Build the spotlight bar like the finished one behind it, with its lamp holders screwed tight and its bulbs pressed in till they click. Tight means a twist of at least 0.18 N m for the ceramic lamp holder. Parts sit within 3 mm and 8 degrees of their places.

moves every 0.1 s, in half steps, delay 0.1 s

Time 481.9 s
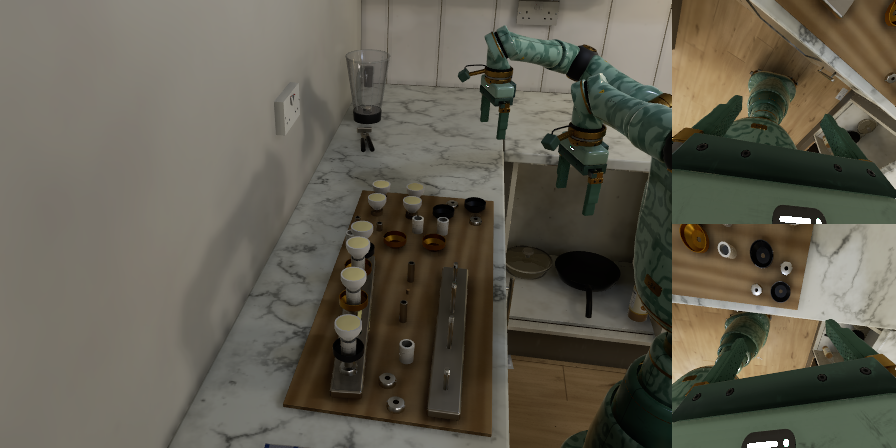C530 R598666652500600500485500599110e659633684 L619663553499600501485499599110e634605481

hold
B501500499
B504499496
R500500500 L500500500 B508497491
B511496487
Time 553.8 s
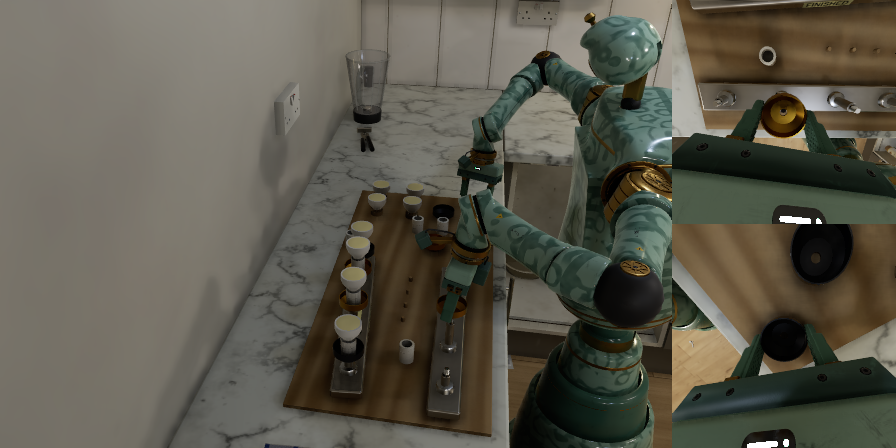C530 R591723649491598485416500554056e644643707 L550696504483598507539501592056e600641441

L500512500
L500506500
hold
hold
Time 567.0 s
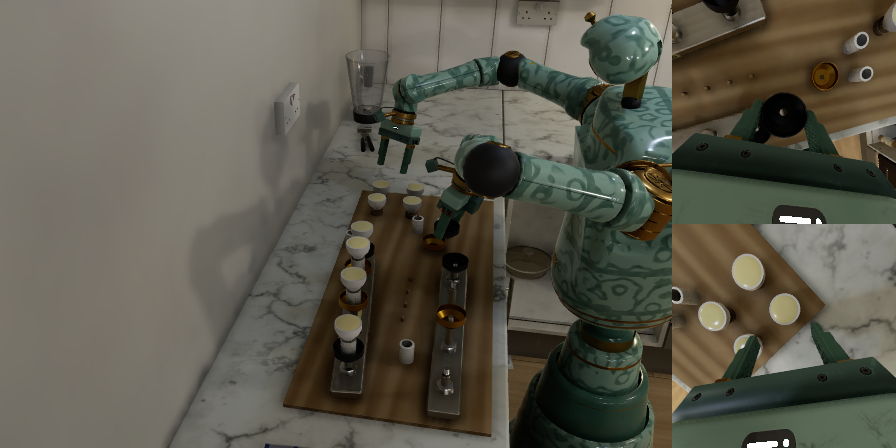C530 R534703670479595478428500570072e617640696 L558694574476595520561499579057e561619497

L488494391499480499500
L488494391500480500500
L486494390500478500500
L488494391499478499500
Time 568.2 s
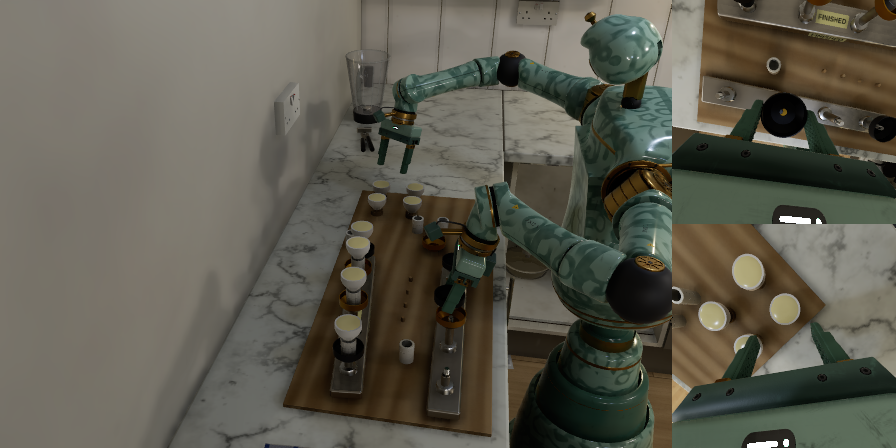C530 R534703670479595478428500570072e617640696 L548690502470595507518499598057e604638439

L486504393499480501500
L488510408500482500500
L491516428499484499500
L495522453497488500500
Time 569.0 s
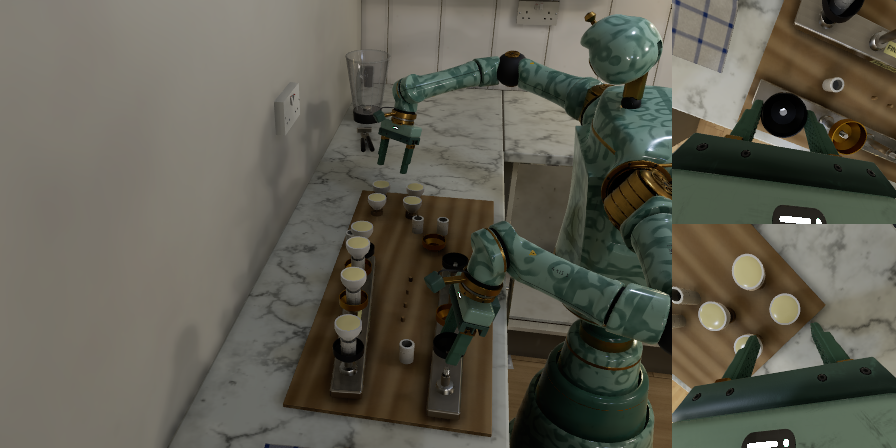C530 R534703670479595478428500570072e617640696 L545696475470595501499499600057e621651434

hold
hold
L499522501499500501500
L496542502
L497538500499502501500
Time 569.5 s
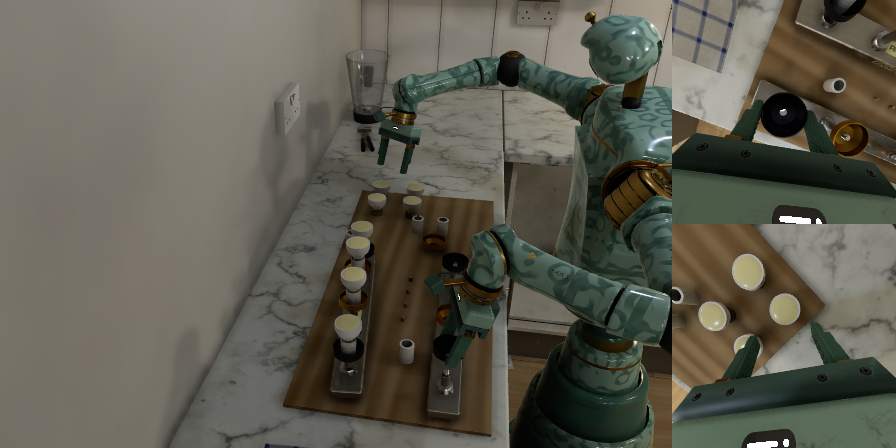C530 R534703670479595478428500570072e617640696 L544698476469595500499500600057e621651434

L500524500
L503516500
L503512500
hold
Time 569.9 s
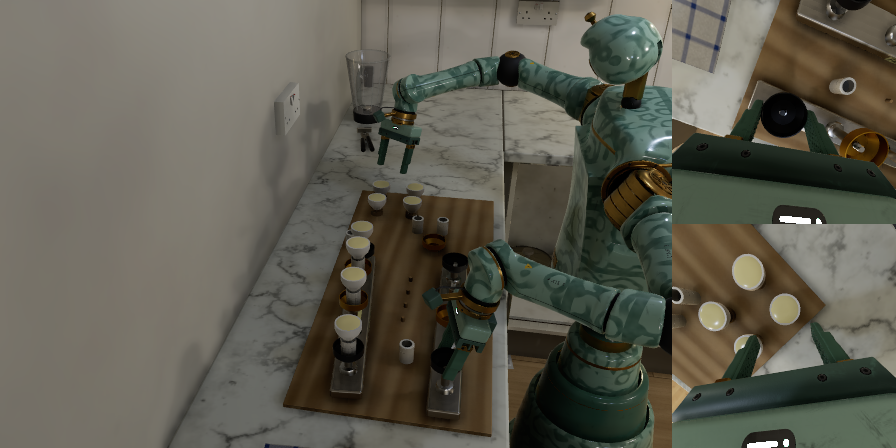C530 R534703670479595478428500570072e617640696 L544704476469595500500500600057e621651434

L499502499
hold
L500498500
L500500500
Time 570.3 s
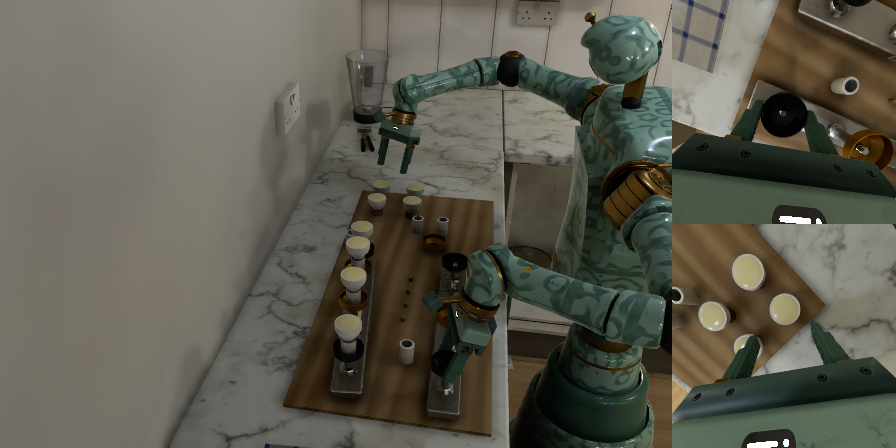C530 R534703670479595478428500570072e617640696 L544706476469595500500500600057e621651434

L500508500
L500514500
L500510500
L500504500499500499515
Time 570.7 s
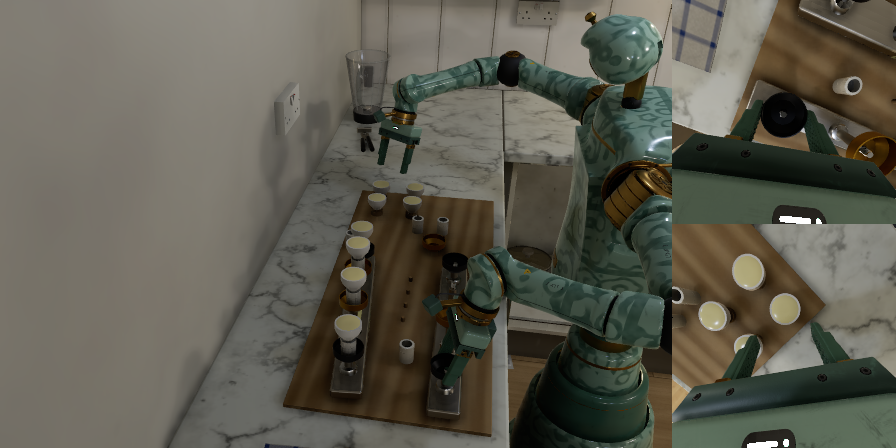C530 R534703670479595478428500570072e617640696 L544708476469595500500500600057e621651434

hold
hold
hold
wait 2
R509500476500500500503 L500474500501500499500
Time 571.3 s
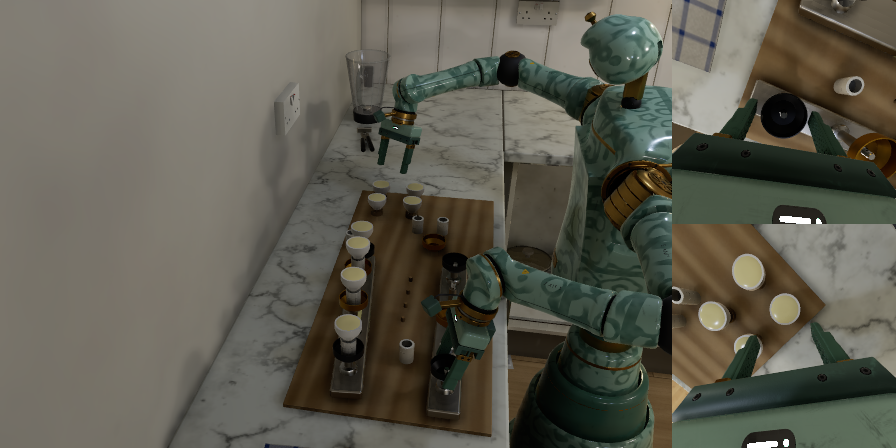C530 R534703670479595478428500570072e617640696 L544708476469595499500501600072e620650435

R516500449 L499446499501500496500
R522500427 L490426496500500492500
R526500412 L474416495498500487500
R529502403 L453416491500498483500
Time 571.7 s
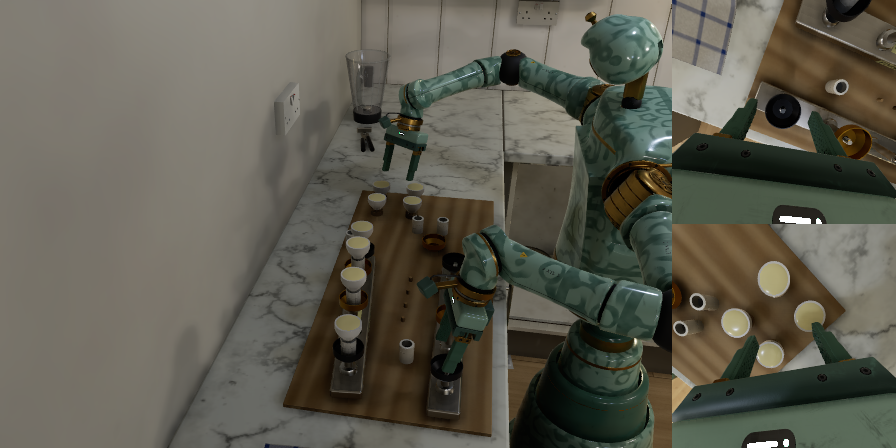C530 R539703658479595479428500570075e617639696 L542695475474597500500500600072e618649435

R532504397500498500500 L436424489501500484500
R533504396e474484481 L436438489500500486500
R533502396e467482474 L445454489500500489500
R533502396e464486471 L459470491498500493500
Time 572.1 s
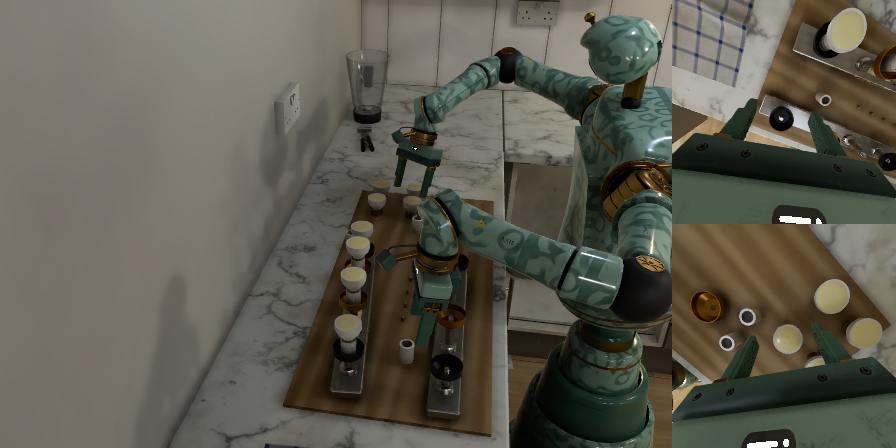C530 R546704635479595479428500569075e613636693 L529680473486599500499500600072e603638440

R533502396e458486463 L474484495498500496500
R532508397e454488456 L489494497
R532514400
R526524417497500500500
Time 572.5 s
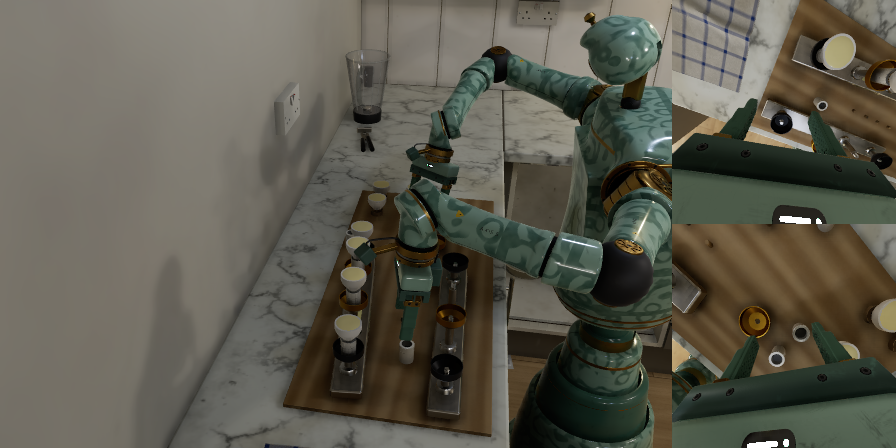C530 R553706612480596479428500569075e604633685 L524677472489599500500500600072e596634444

R517528442
R511526469
R507522487
R503514497
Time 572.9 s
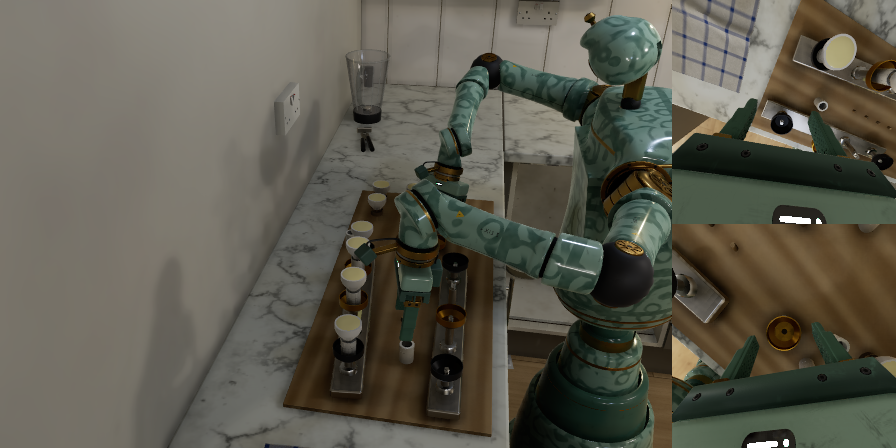C530 R557711601480595478428501569075e597635677 L524677472489599499500501600072e597634443

R500506500
hold
hold
R501500501
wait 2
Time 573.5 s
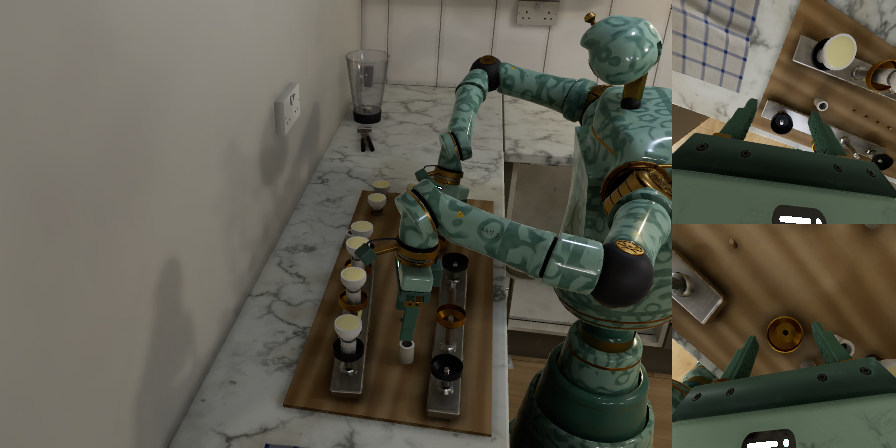C530 R557713601480595477428501569075e596637677 L524677472488599499500501600072e597634443

hold
R501520501
R501540501
R503540500
R503528500
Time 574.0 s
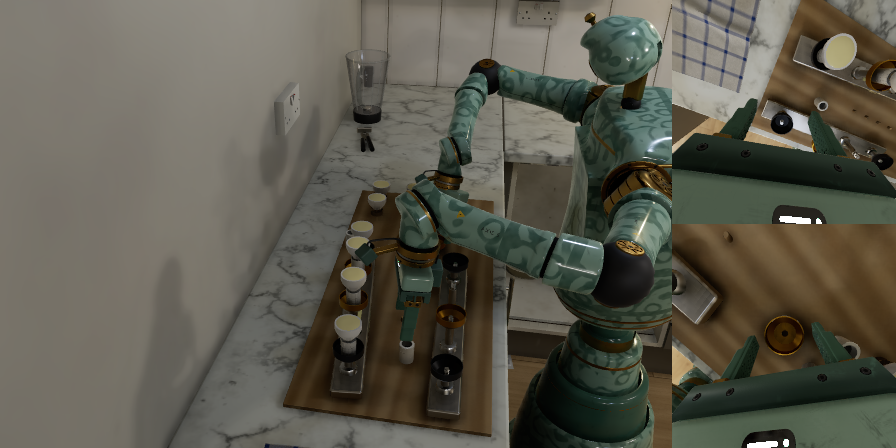C530 R557716601480595477428501569075e596640676 L524677472488599499500500600072e597634443

R500516500
R500508500
hold
hold
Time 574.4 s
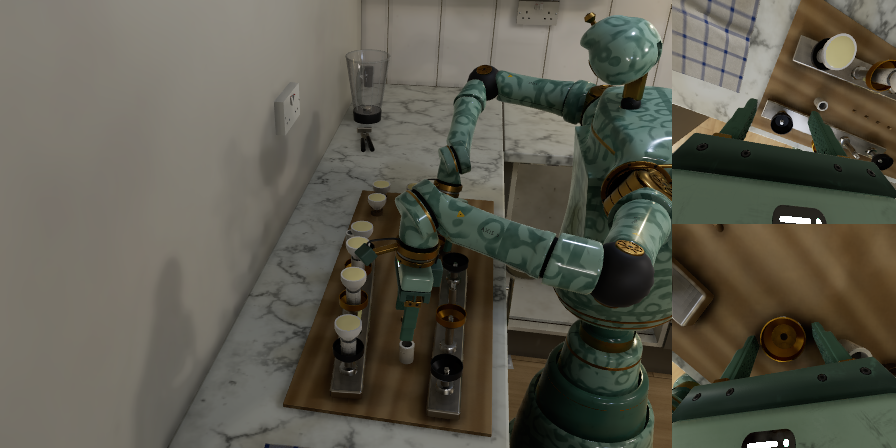C530 R557722601480595477428501569075e595643676 L524677472488599499500500600072e597634443

R501500501500500500476
hold
hold
hold
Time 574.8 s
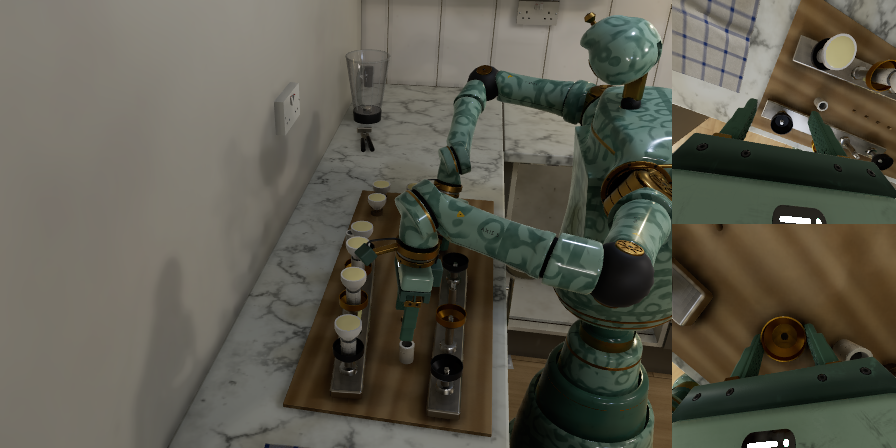C530 R557722601480595477428501569056e595643676 L524677472488599499500500600072e597634443

hold
R501500499500500500495
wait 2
R501474499
R501446493500498500500
R501428479500496500500
R502420460500494500500
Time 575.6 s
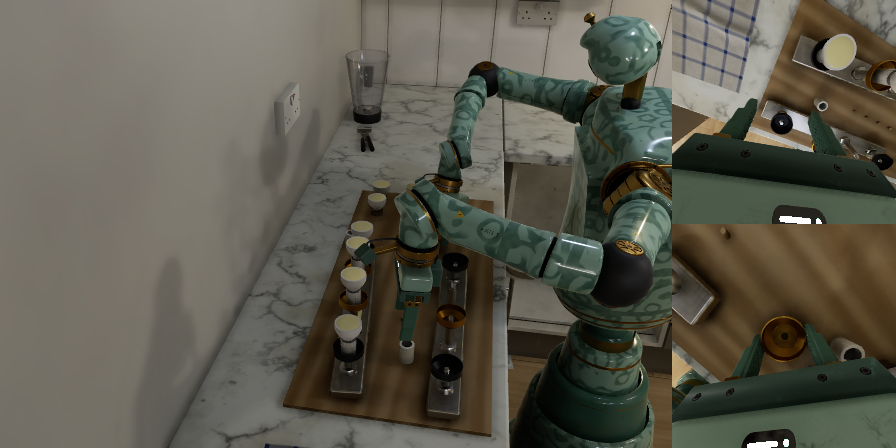C530 R557717600480595477427501569056e596639676 L524677472489599499500501600072e597634443

R501424438500492500500
R501434418500492500500
R501448407500492500500
R501460401500492500500
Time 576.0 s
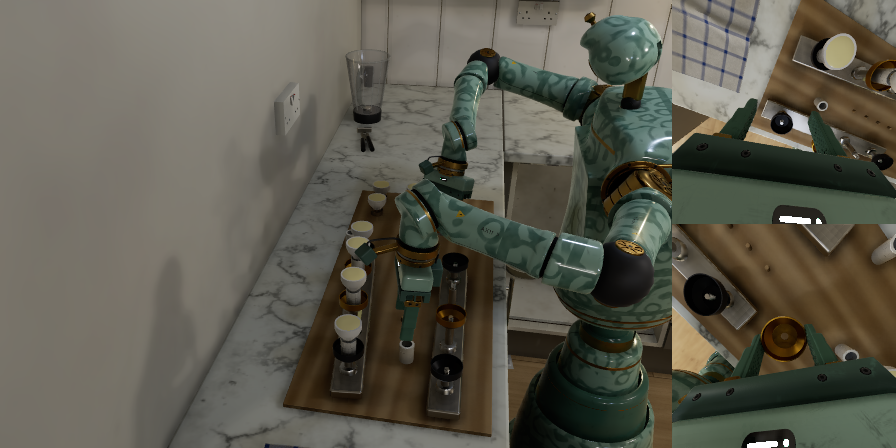C530 R558701588481595477424501565056e592629667 L524677472488599499500501600072e597634443

R500468398499494501500
R500470395499494501500
R500472395499492501500
R500474395499492501500
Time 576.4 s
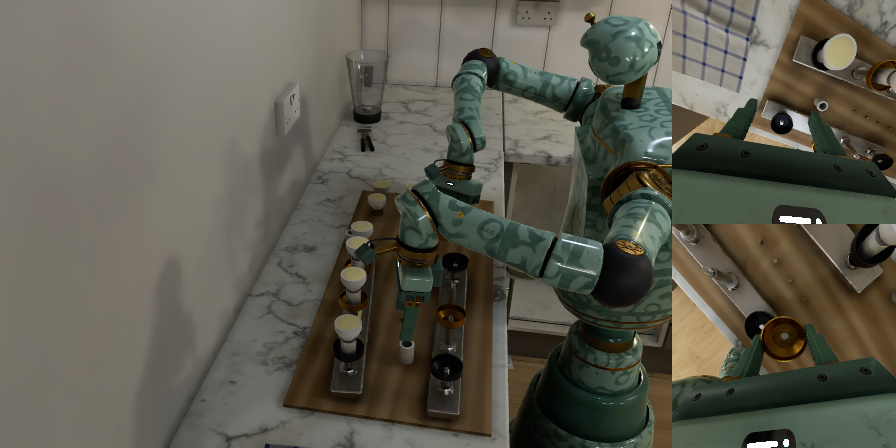C530 R558693565483596476421501561056e585624647 L524677472488599499500501600072e597634443

R500476395499492501500
R500478398500494500500
R501484412499494499500
R501492432
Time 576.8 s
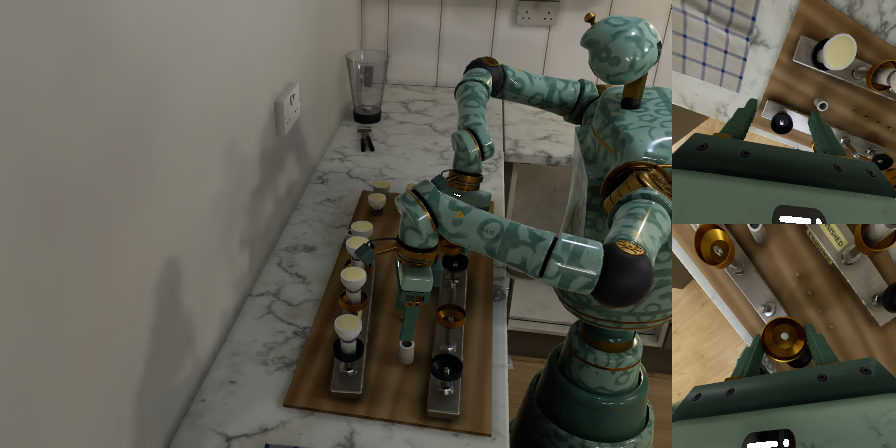C530 R558688542484596476417501556056e583623626 L524677472488599499500501600072e597634443

R500502453499496501500
R499506472
R500508486
R500508497
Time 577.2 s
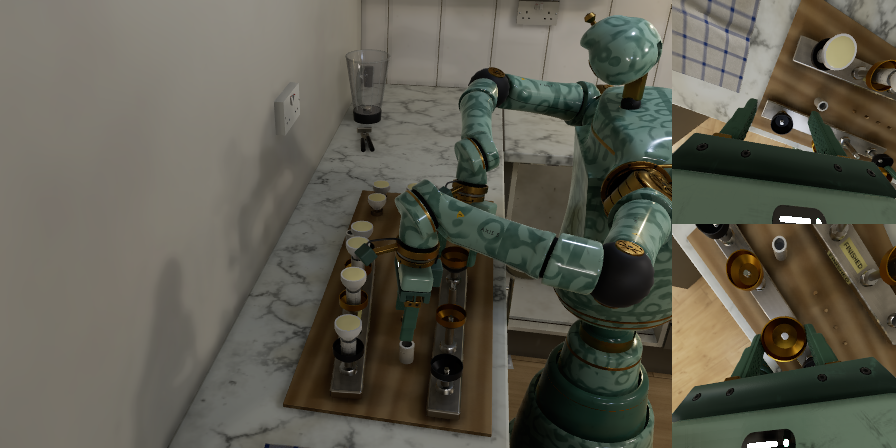C530 R558688530485596475416501554056e584626615 L524677472488599499500501600072e597634443

hold
hold
R501500501
hold
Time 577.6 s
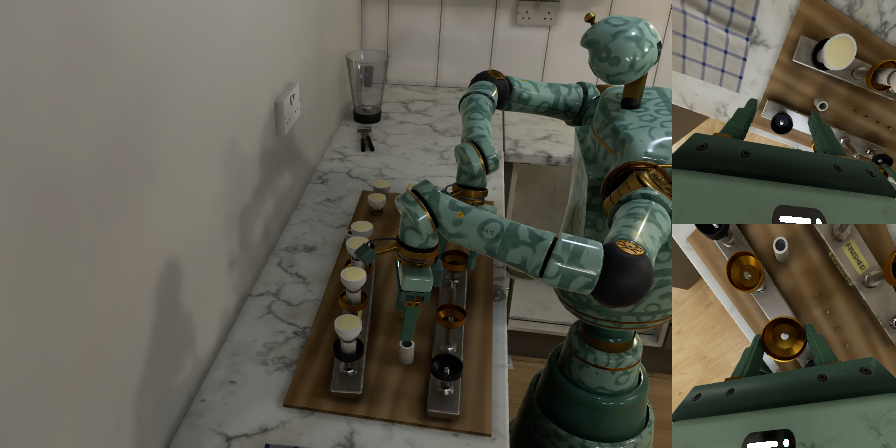C530 R558689530485595474416501554056e584627614 L524677472488599499500500600072e597634443

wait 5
R500498503
hold
hold
hold
R501514499497500503500e502502504
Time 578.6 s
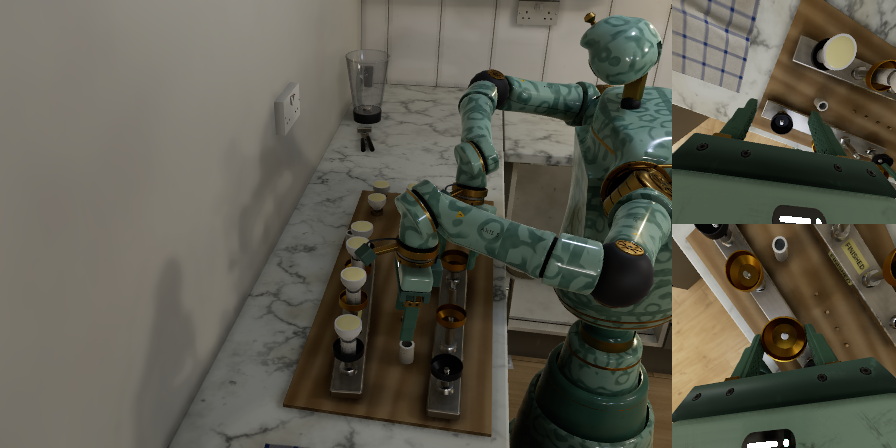C530 R558689530485595474416501554056e584627615 L524677472488599499500500600072e597634443

R500530500e497512506
R499532501496500502500e494518506
R500526500e497510503
R503522500e497514500
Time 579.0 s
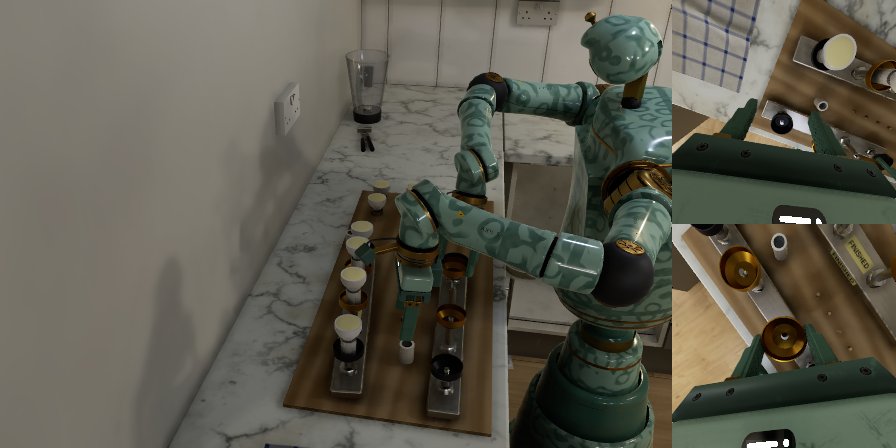C530 R558694530484595472416501554056e583629615 L524677472488599499500501600072e597634443

R503520500e499510499
R501516501e499508499
R501512501
R501510501
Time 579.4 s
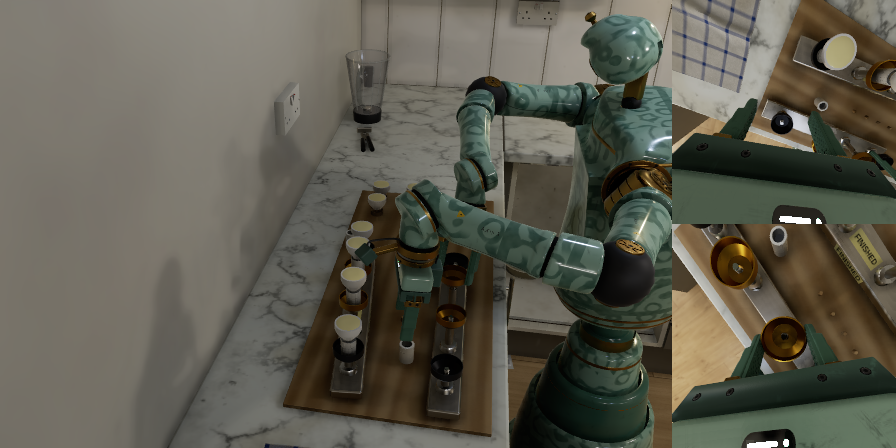C530 R558698530483594472416501554056e583631615 L524677472488599499500501600072e597634443

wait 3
R501506501
R500504500
R500504503
hold
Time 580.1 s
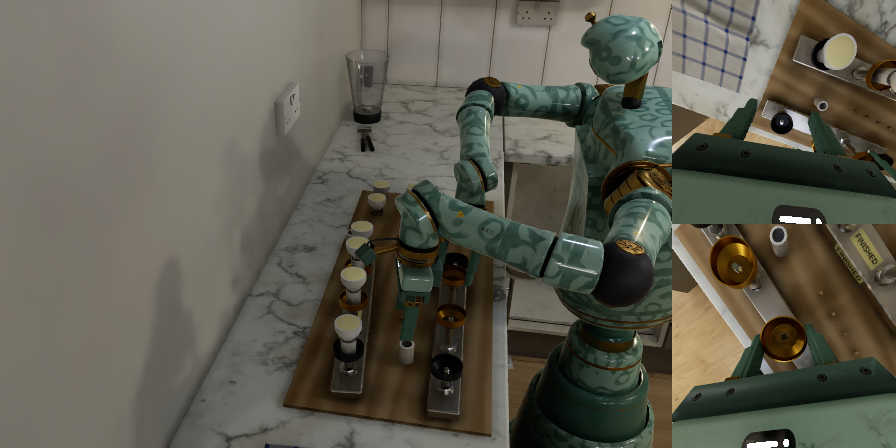C530 R558699530483594472416501554056e583631615 L524677472488599499500501600072e597634443

R503506503
hold
R503504500
hold
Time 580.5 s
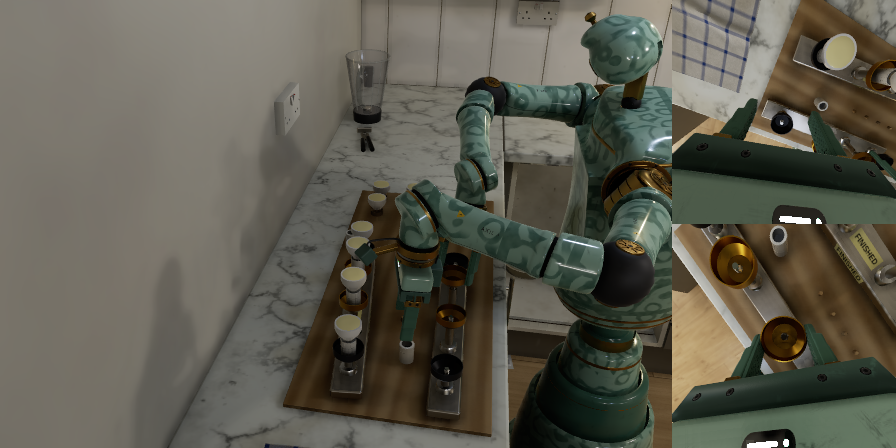C530 R558699530483594471416501554056e583631616 L524677472488599499500500600072e597634443

R501506499
R500506497
R499504499
hold
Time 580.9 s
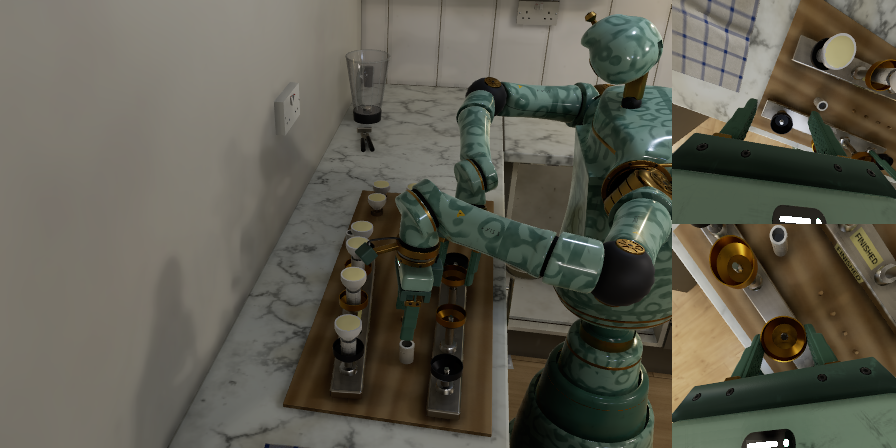C530 R558699530483594472416501554056e583631615 L524677472488599499500501600072e597634443

R497506500
R496506502
R497504503
R497504506
R499506507
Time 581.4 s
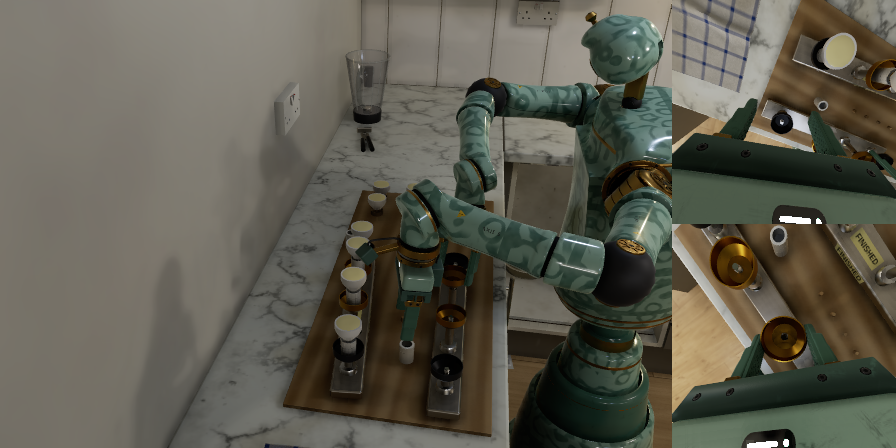C530 R558699530484594471416502553056e583631615 L524677472488599499500501600072e597634443

R502506507
R504504504
R504506501
R506506500
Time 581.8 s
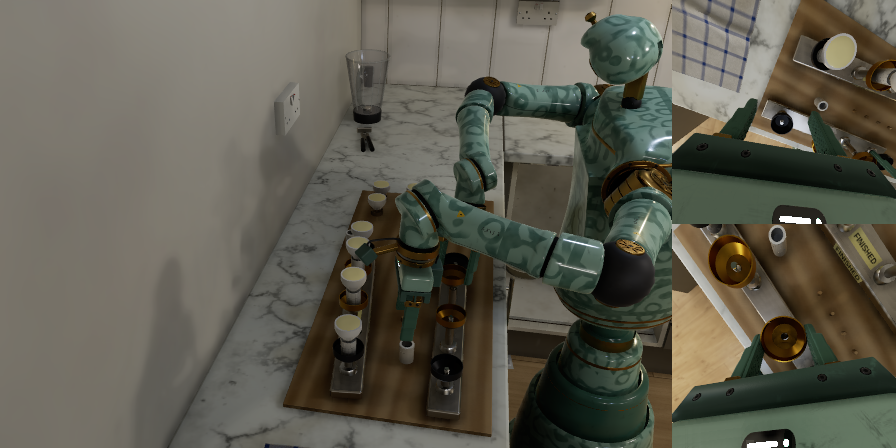C530 R558699530483594471416501554056e583631616 L524677472488599499500500600072e597634443

R508506497
R507504496
R506506494
R501502499
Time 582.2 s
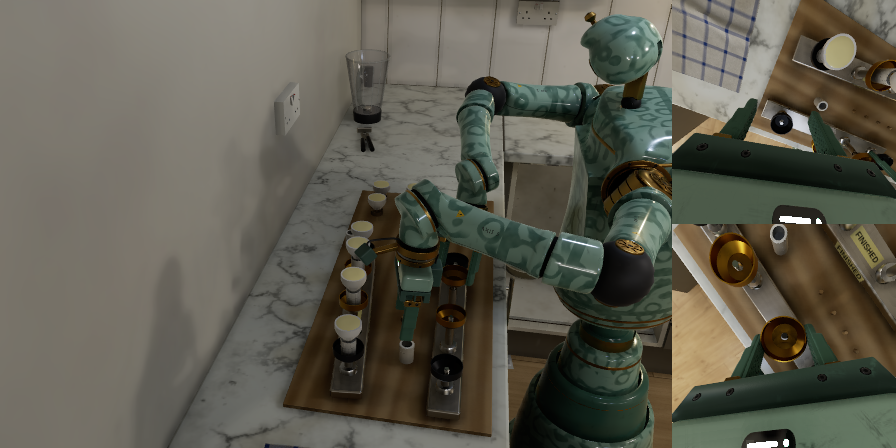C530 R559699530483594472416501554056e583631616 L524677472488599499500501600072e597634443

R501500501
R501502501
R501506501501500501500
R500508500
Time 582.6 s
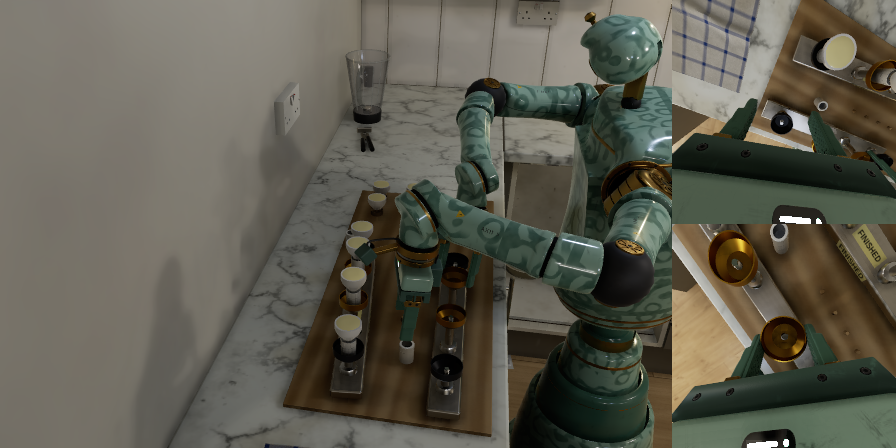C530 R559700530484595472416501553056e583632615 L524677472488599499500500600072e597634443

R500510500
R501510501
R501510501
R501510501501500499500
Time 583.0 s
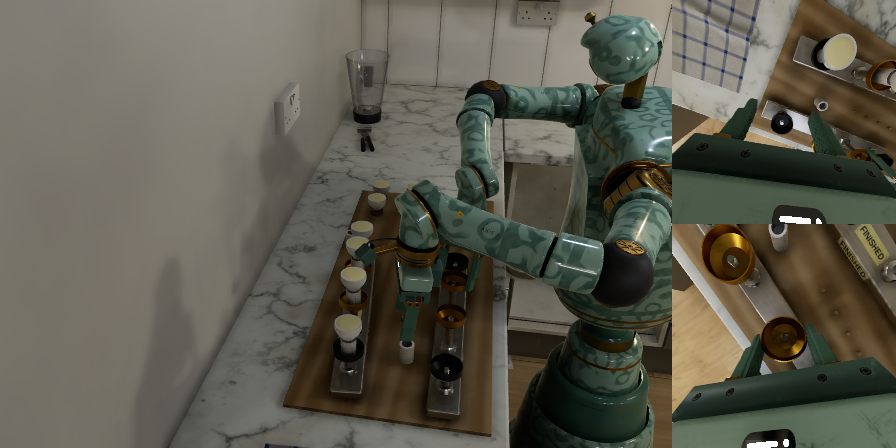C530 R559702530483595473415500553056e583633615 L524677472488599499500500600072e597634443

R501514501
R501516501
hold
R500514500
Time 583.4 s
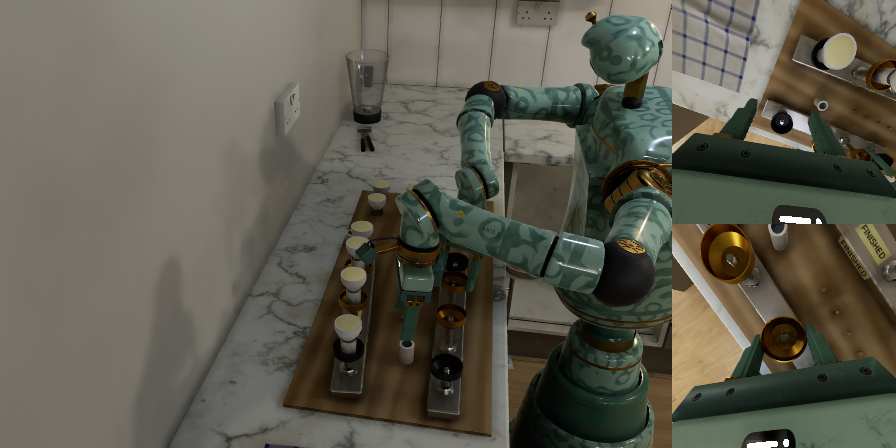C530 R559703530483595472416501554056e583633615 L524677472488599499500501600072e597634443

R500512500
R500512500500500500500
hold
R500500500
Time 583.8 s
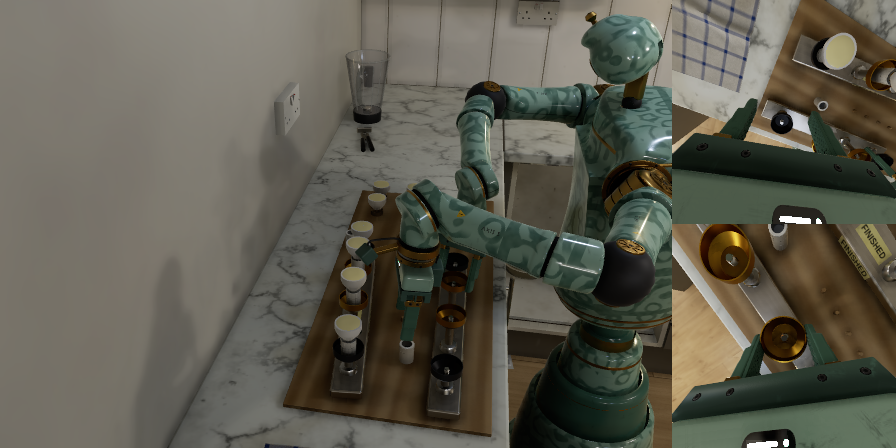C530 R559703530483595472416501554056e583633615 L524677472488599499500501600072e597634443

hold
hold
hold
hold
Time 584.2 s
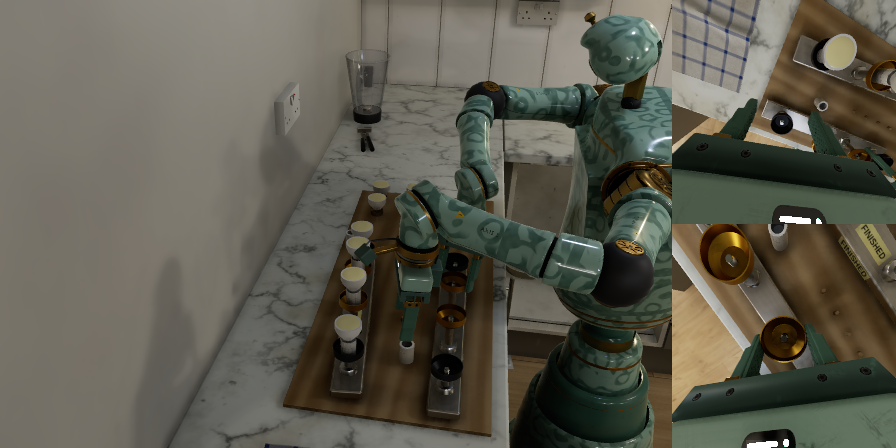C530 R559703530483595472416501554056e583633615 L524677472488599499500500600072e597634443

R500498500
R500496500
hold
R500498500500500500516
hold
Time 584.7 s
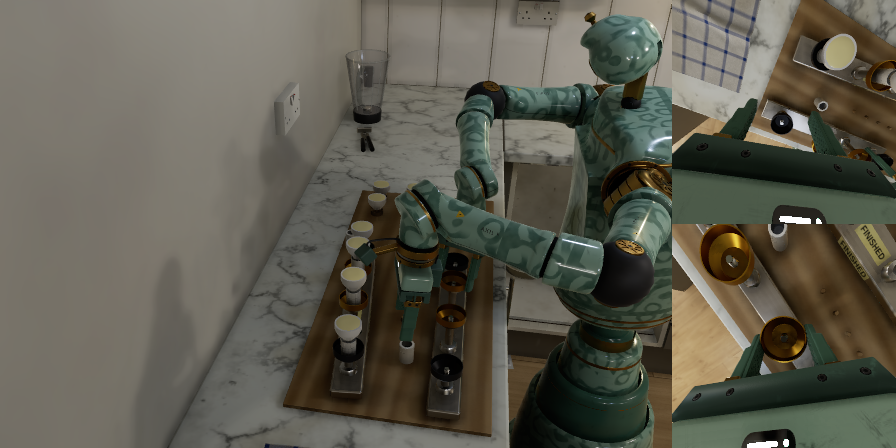C530 R559702530483595472416501554056e583633615 L524677472488599499500500600072e597634443

hold
hold
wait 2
R503482500
R503464500
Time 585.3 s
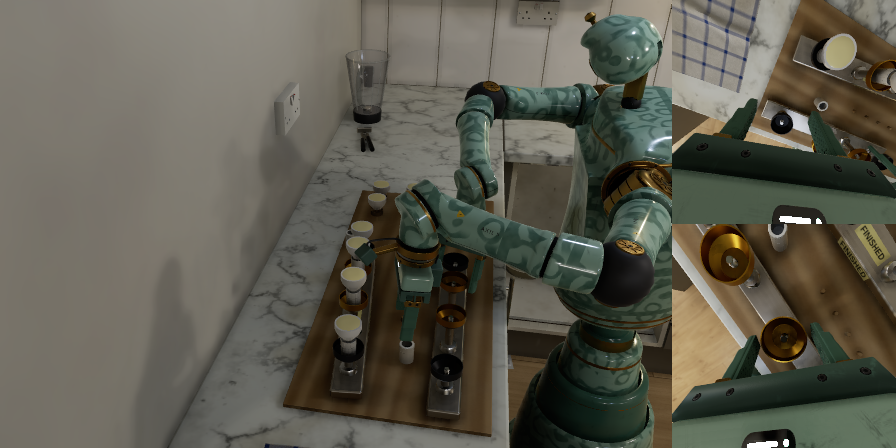C530 R559702530483595472416501554072e583633615 L524677472488599499500500600072e597634443

R501454501
R500452500
R500460500
R501474501
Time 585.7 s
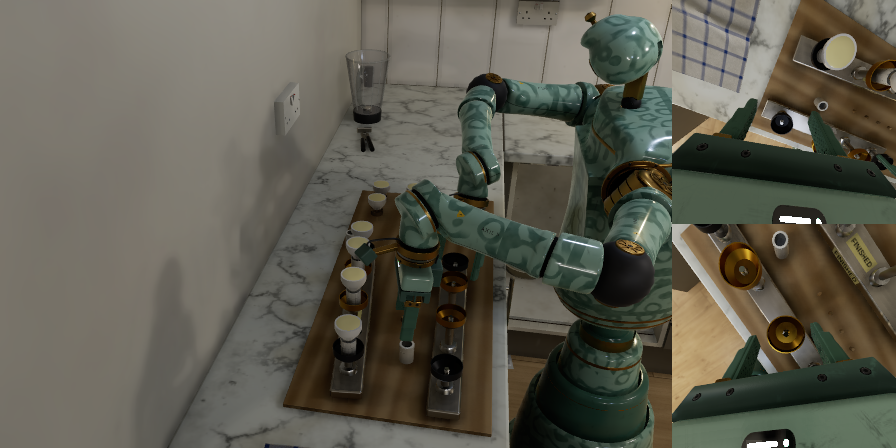C530 R559693530483595473416501554072e583628615 L524677472488599499500500600072e597634443

R501486501
hold
hold
hold
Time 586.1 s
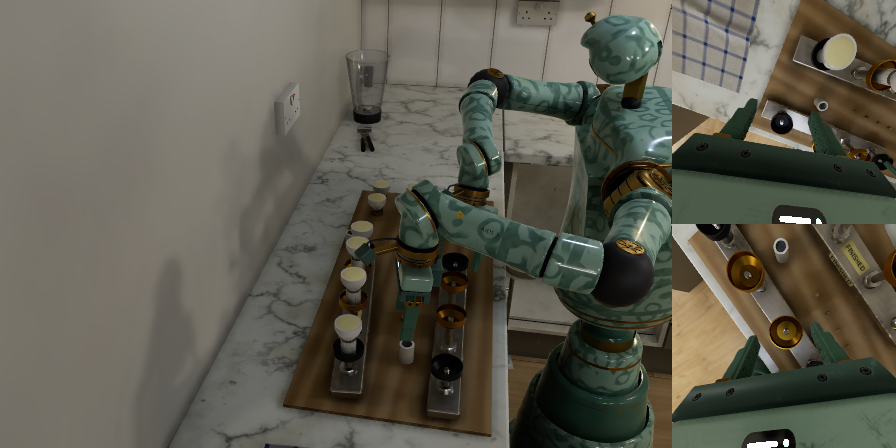C530 R559690530483595473416501554072e584626616 L524677472488599499500500600072e597634443

B500503500
B500511500
B500522500
B500530500
